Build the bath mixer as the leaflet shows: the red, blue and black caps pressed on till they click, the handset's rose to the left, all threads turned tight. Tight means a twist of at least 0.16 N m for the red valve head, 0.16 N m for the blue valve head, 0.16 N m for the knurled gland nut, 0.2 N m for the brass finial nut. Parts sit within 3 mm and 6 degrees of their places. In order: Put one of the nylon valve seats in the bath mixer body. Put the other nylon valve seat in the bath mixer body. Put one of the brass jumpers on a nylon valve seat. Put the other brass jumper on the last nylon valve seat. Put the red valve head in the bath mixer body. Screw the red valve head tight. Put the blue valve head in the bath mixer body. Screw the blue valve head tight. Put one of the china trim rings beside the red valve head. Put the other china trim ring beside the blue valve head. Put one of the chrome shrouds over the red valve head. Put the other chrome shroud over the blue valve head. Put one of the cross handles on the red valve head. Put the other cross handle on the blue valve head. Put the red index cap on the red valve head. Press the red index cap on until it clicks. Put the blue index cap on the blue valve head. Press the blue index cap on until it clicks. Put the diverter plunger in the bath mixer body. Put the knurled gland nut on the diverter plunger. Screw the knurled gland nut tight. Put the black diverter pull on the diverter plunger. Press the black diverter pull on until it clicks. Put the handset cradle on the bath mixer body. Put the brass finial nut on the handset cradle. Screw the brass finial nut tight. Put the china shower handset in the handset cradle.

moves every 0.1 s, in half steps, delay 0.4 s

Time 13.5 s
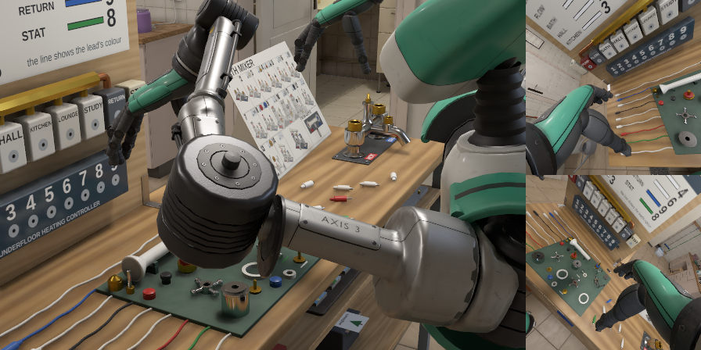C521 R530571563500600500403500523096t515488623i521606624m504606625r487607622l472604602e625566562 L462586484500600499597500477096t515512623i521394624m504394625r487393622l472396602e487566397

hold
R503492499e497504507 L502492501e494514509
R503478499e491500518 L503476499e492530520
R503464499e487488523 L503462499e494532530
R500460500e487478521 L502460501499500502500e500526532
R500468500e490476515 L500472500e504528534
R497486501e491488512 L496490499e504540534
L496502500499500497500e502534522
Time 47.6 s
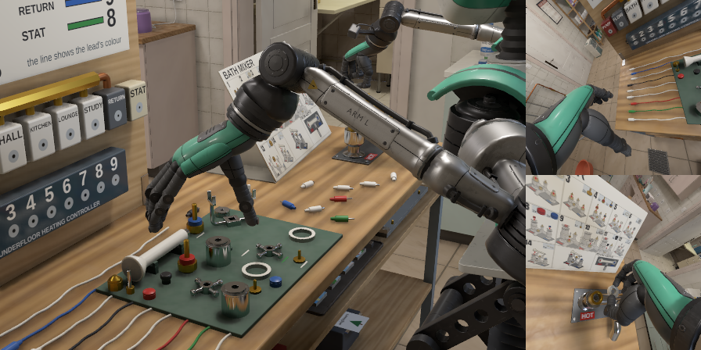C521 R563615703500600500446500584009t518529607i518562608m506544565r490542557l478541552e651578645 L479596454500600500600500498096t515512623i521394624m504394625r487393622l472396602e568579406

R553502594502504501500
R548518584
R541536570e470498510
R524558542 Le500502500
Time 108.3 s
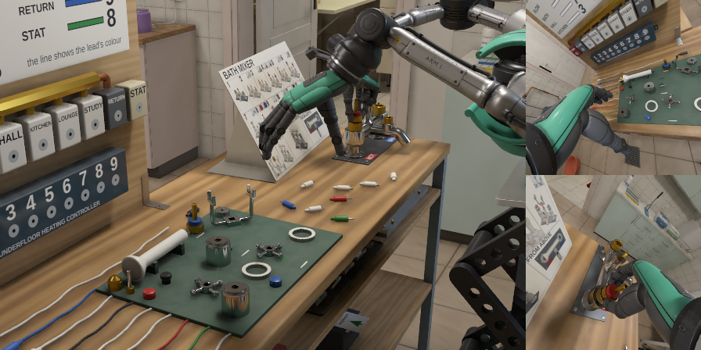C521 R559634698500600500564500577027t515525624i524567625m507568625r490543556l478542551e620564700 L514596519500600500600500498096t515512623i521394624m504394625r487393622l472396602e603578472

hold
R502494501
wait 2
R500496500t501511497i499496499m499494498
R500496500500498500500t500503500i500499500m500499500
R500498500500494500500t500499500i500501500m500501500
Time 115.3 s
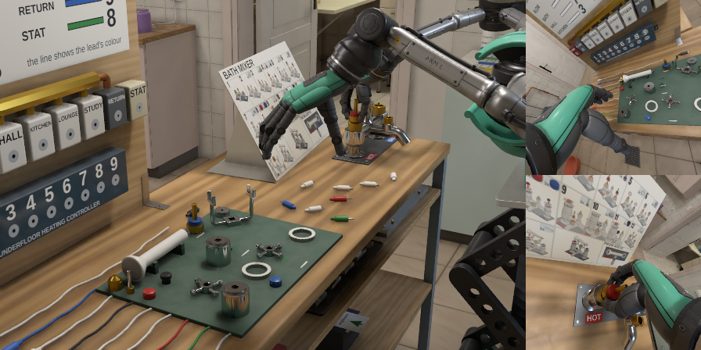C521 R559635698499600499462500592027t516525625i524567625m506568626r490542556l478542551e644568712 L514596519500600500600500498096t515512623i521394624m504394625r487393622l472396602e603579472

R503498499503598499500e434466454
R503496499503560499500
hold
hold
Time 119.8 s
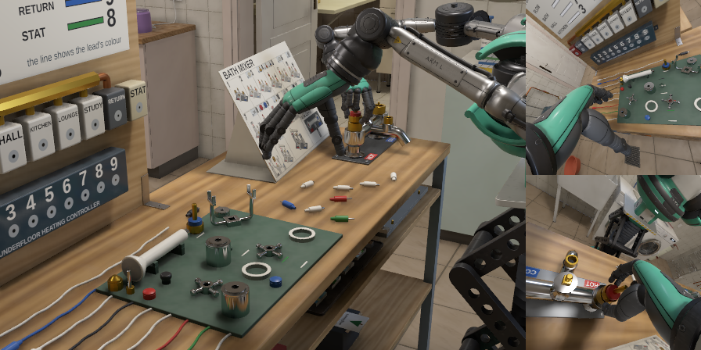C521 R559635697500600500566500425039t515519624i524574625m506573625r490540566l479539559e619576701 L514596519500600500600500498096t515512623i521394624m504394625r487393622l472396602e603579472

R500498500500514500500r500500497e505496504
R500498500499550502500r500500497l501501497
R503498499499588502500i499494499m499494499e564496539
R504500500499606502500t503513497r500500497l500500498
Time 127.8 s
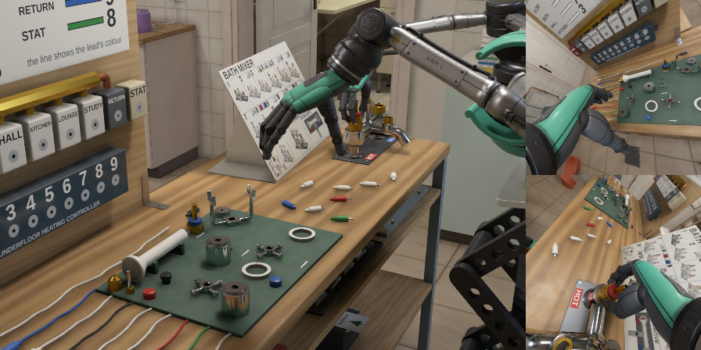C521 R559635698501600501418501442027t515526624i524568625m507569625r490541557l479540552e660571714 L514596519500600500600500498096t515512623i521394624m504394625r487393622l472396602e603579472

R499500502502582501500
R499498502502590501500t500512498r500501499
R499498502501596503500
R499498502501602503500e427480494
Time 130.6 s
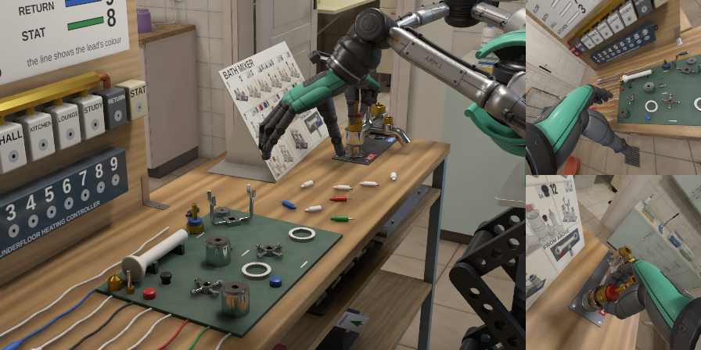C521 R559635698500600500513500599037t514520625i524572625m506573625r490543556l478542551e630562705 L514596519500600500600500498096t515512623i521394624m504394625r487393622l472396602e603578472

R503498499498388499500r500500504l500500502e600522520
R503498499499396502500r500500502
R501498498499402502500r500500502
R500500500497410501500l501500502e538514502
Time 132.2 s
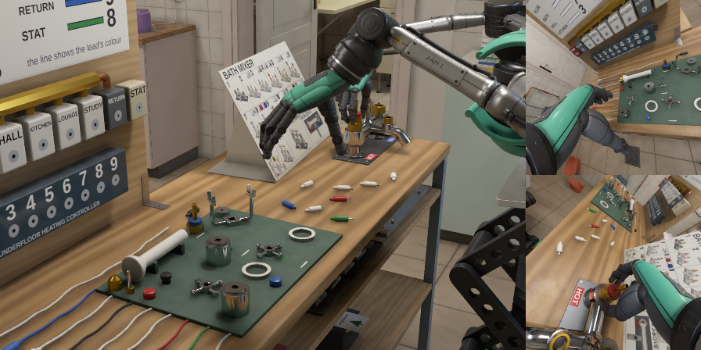C521 R559635698500600501453501412042t515518624i524575625m506575625r490540566l478539560e646575713 L514596519500600500600500498096t515512623i521394624m504394625r487393622l472396602e603579472

R500500500501398498500e422496454
R500500500501436496500
R500498500503476497500
hold
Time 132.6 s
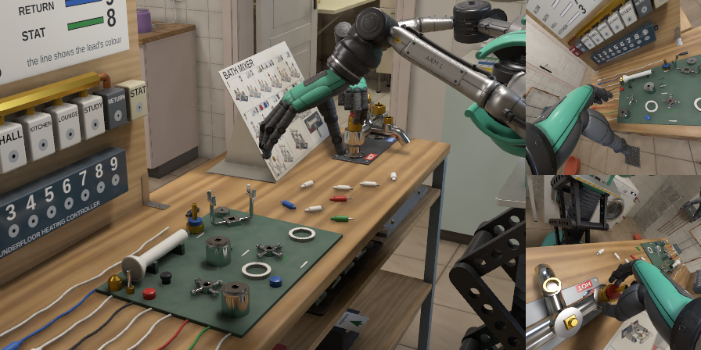C521 R559635698499600499532500405042t515518624i524575625m506575625r490540566l478539560e625577705 L514596519500600500600500498096t515512623i521394624m504394625r487393622l472396602e603579472

hold
hold
hold
Rt500506500i500495500m500495500
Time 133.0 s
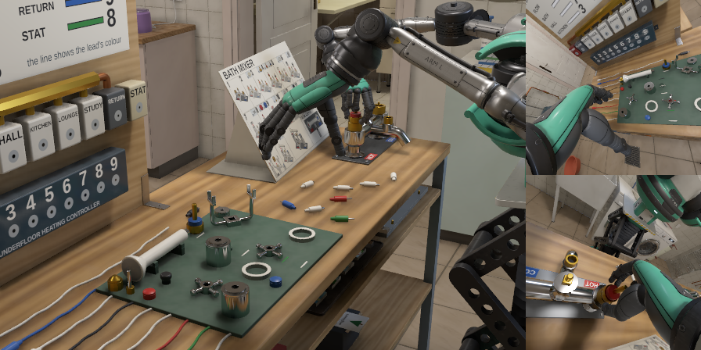C521 R559635698500600499566499425042t515518624i524575625m506575625r490540566l478539560e619576701 L514596519500600500600500498096t515512623i521394624m504394625r487393622l472396602e603579472

R500500500t500511500i500489500m500489500
R500500500502502501500t500503500i500497500m500498500
Rt500507499i500498500m500498499r500500499l501500499
R498500499499504502500t501517495i499495498m500494497r500500497l501500497
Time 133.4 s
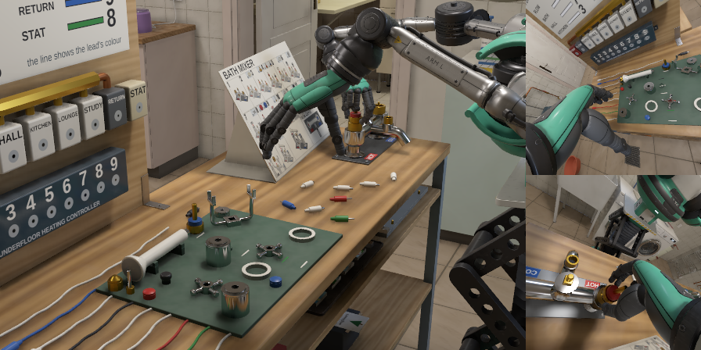C521 R559635698500600500566500425040t515519624i524574625m506574625r490540566l478539560e619576701 L514596519500600500600500498096t515512623i521394624m504394625r487393622l472396602e603579472

R498500499499514502500t503527491i498488496m500488495
R501500498500550500500r500500497l501500497
R501500498500588500500t502526492i498487497m499486496r500500497l501500497e567500537
R501500498499606502500t501522493i499489497m499488496
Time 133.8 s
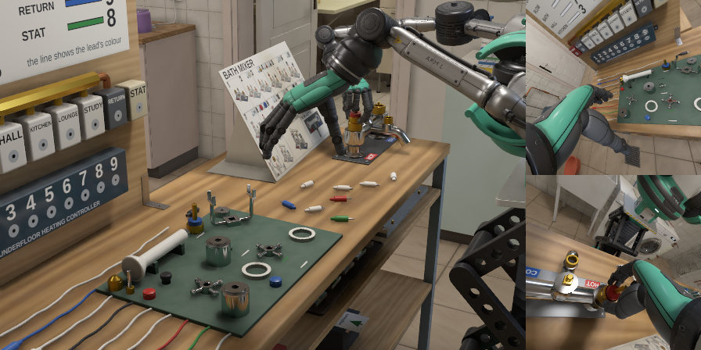C521 R559635698500600501565501424030t515524624i524569625m506570625r490540565l479539559e619576701 L514596519500600500600500498096t515512623i521394624m504394625r487393622l472396602e603579472

R501500498499610502500t501524492i499488497r500500497l500500498
R500500500499610502500t501526491m500488496l500500498e604492535
R500500500501610503500r500501497l500501498
R500500500501610503500
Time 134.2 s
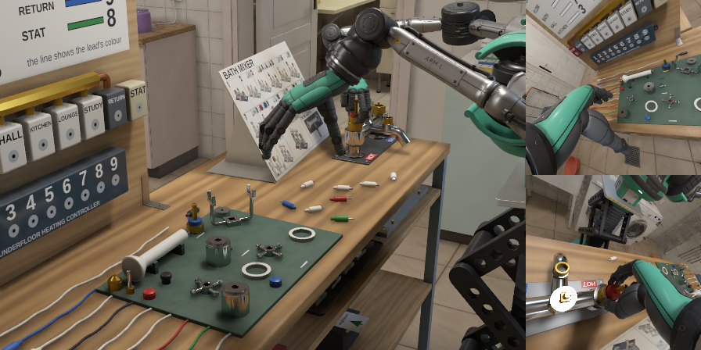C521 R559635698500600501524501403027t516526624i523568625m506568625r490540561l479539555e631576708 L514596519500600500600500498096t515512623i521394624m504394625r487393622l472396602e603579472

R500500500499608502500e582484509
R499500502499598502500m500487495r499501499l500501499
R499500502501586503500
R499500502501580503500
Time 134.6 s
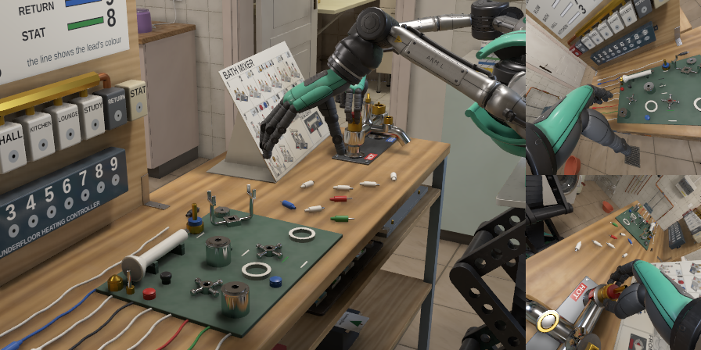C521 R559635698501600501437501422026t515526624i524567625m506568625r490541558l479540552e653574714 L514596519500600500600500498096t515512623i521394624m504394625r487393622l472396602e603579472

R499500502499578502500r500501499l500501499
R499500502500578500500e504504501 Le500500500
R499500502500582500500
R499500502501590503500
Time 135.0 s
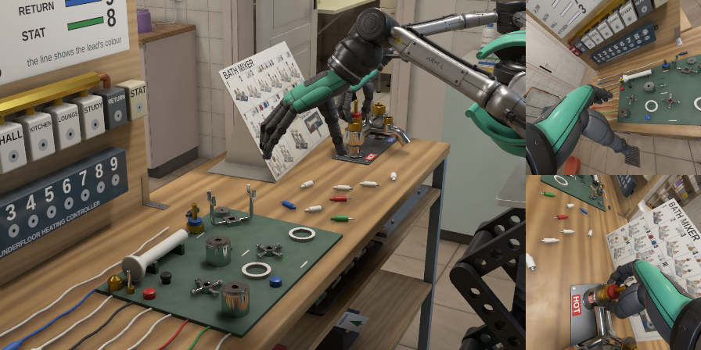C521 R559635697500600501403500477026t515527624i524567625m506569625r490542557l478541552e663571714 L514596519500600500600500498096t515512623i521394624m504394625r487393622l472396602e603579472

R499498502501596503500
R499498502502604501500e423482493
R497498501500610500500
R499498502501610503500e399482477
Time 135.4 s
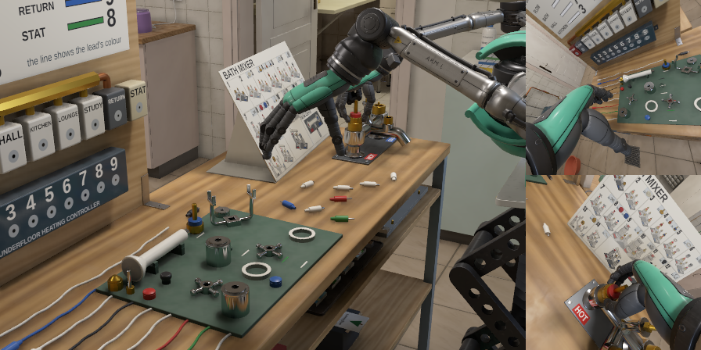C521 R559635697500600500407500538026t515527624i524567625m506569625r490542556l478542551e661571714 L514596519500600500600500498096t515512623i521394624m504394625r487393622l472396602e603579472

R499498502502610501500 Le500502500
R499498502500610500500e402500465
R501498503500610500500
R502498501500610500500e422492458
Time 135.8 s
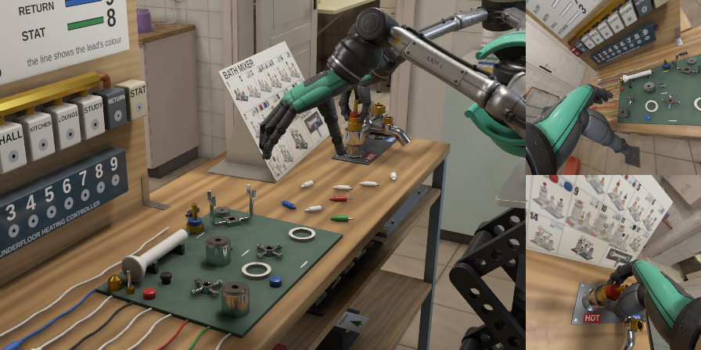C521 R559635697499600500461500592026t515527624i524567625m506569625r490542556l478542551e643568711 L514596519500600500600500498096t515512623i521394624m504394625r487393622l472396602e603578472

R504498500500600500500t506526492m499485495r500501500e431468453
R504496500500562500500t510525492i497489497
R501496503500522500500
Rt513525491i497488496m500488495
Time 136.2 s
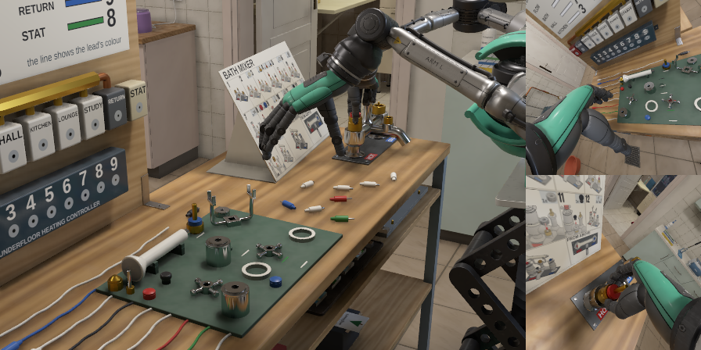C521 R558636698499600500541500591026t510527623i525567625m507569625r490542556l478542551e625568704 L514596519500600500600500498096t515512623i521394624m504394625r487393622l472396602e603579472

hold
Rt510518495i498492498m499492497
Rt503506499i499498499m499498499
R499498502500500500500t500499500i500501500m500501500
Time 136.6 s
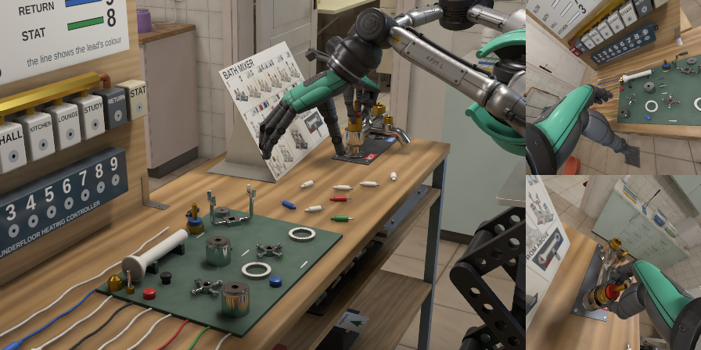C521 R559635697500600501564499577024t508527623i525566625m506567625r490543556l478542551e620565700 L514596519500600500600500498096t515512623i521394624m504394625r487393622l472396602e604578472

R500498500500496500500i500502500m500501500
R500500500500484500500t501499500i500502500m500502500
R500500500498446499500t501498500i500502500m500502500
R500500500498412499500t502493500i500506500m500506500r500499502l500499501e550478526
R502500501500396500500t505493500m500506500r500498503l500499504 Le497506501
R503500499500404500500t505496501r500497504l500499503e570484530
R503502499500442500500t504499501i499502501r500499506l501499505
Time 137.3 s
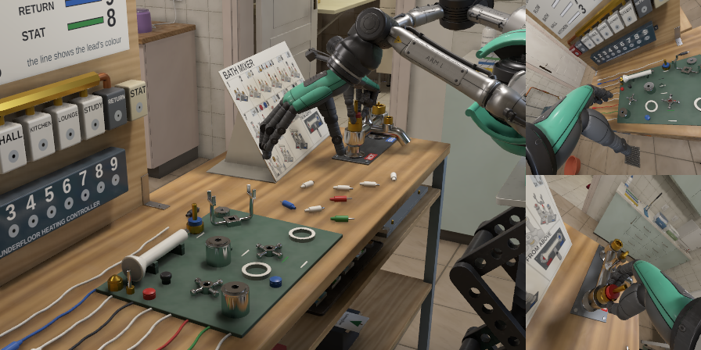C521 R559635698500600500548500588030t508524623i525569625m506570625r490543556l478542551e623564702 L514596519500600500600500498096t515512623i521394624m504394625r487393622l472396602e604578472

Rt503500501l500500503
Rr500500504l500500503
hold
Rt501504500i500496500m500497501r500500502l501499503
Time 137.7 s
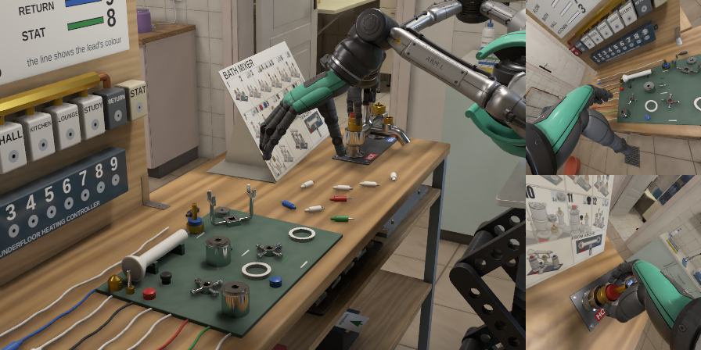C521 R559635698500600500489500599042t512518624i525574625m506576625r490540560l478540554e635561707 L515596519500600500600500498096t515512623i521394624m504394625r487393622l472396602e603579472

Rt501510500i500490500m500492501l501499502
Rt500512500i500489500m500488500
R500498500501502498500t500505499i500497499m500498499
Rt501514496i499496498m500497498r500500498l500500498
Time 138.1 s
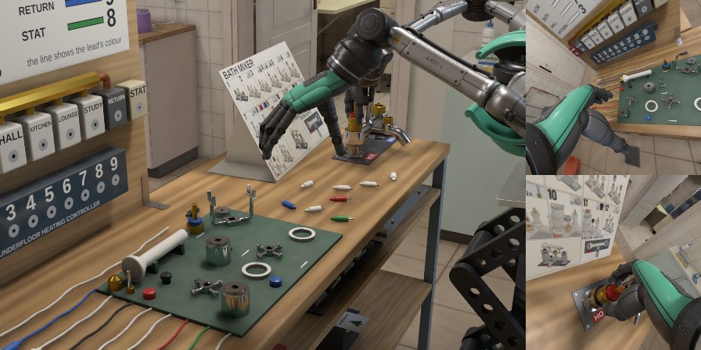C521 R559635697499600500486499599041t515519625i524575626m506575625r490540565l478540558e635561707 L514596519500600500600500498096t515512623i521394624m504394625r487393622l472396602e603579472

R500500500498504499500t502524492i498490496m500493496r500500497
R502498501498516499500t502527491i498488497m500490496r500500497l501500497
R501498503500554500500t502528490i498486496m500487495r500500497
R501498503502590501500t503527491r500500497l501501498e436512472
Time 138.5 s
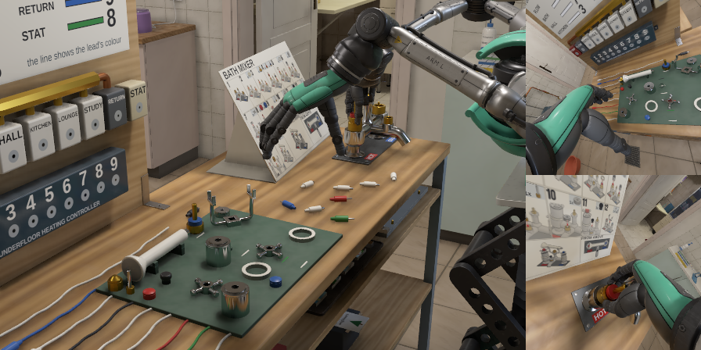C521 R559635697500600501487499599029t515524625i524568625m506569625r490540566l479539559e635561707 L514596519500600500600500498096t515512623i521394624m504394625r487393622l472396602e603579472

R502498501502606501500t506527491r500500497l500500498
R504498500500598500500t510527491r500500497l500500498e444516469
R508498497500560500500t512527491i498490497m498485495l500500498
R510498496501524498500t516527491m497483494r500501497l500501498
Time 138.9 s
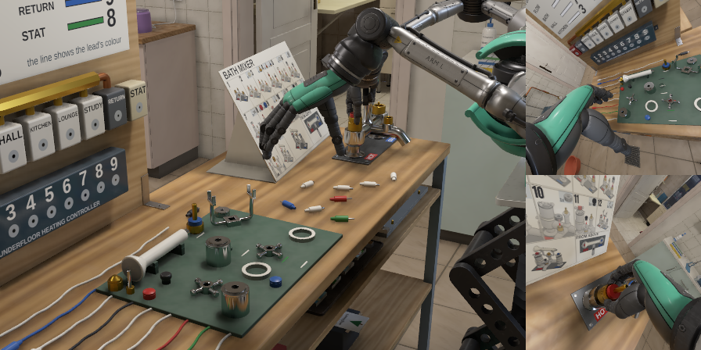C521 R558636697500600500514500599026t511526624i524566625m507569625r490540562l479539556e627562704 L514596519500600500600500498096t515512623i521394624m504394625r487393622l472396602e603579472

hold
Rt519527491l500501498
Rt513519495i498494498m500488496
Rt503505499i499498499m501497499l500500501
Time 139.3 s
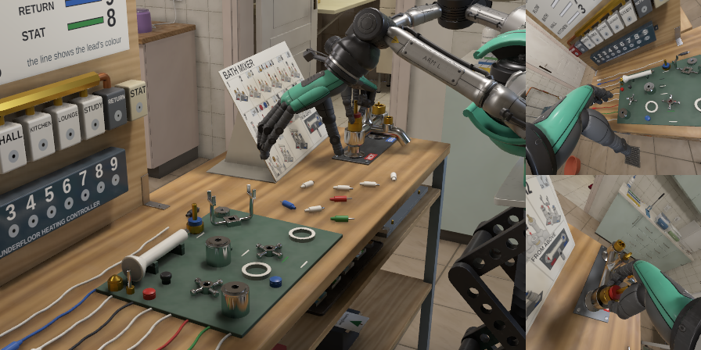C521 R557636698500600501563500578024t505527623i525563624m508571625r490540559l479540553e619565700 L514596520500600500600500498096t515512623i521394624m504394625r487393622l472396602e603578472

Rt499499500i499500500m501501500r500500501
Rt499498500i499501500m500502500
R505498498t499499500i499500500m500503500
Rt499499499i499501499m500503500
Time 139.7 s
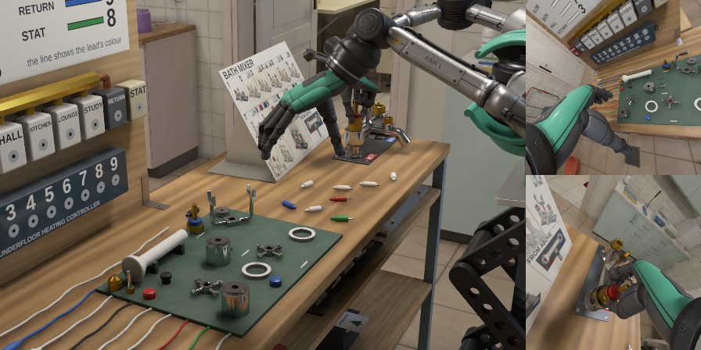C521 R558636698500600501563499577026t507526623i527565625m506571625r490541557l478541552e619565699 L514596519500600500600500498096t515512623i521394624m504394625r487393622l472396602e603578472

Rt502493500i499506500m500506500r500499502l500499501
Rt505491501i500511500m500507500r500498503l501499504
Rt506493501i499509500m500504500r500498503
Rt505497501i498505500m500499500r500500502l500499504
